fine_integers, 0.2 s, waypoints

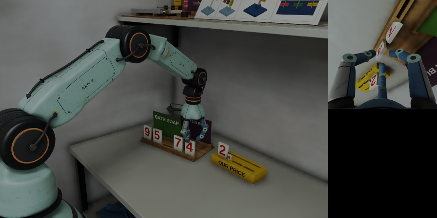R 624 -107 943, 0 1 -100, 99 -10 0, 35, tips 0 -26 146, 22 13 146, -22 13 146. Base. Camera -326 -605 1451, 78 52 -34, 55 -83 0
62403,-10651,94294,-23273,-20994,-50,3527,0,-2585,14641,2240,1276,14616,-2188,1264,14649,0,0,0

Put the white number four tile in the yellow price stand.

62419,-10653,92541,-23289,-21010,-80,3343,0,-2335,14643,2047,1175,14614,-2004,1168,14654,-22,-3,0
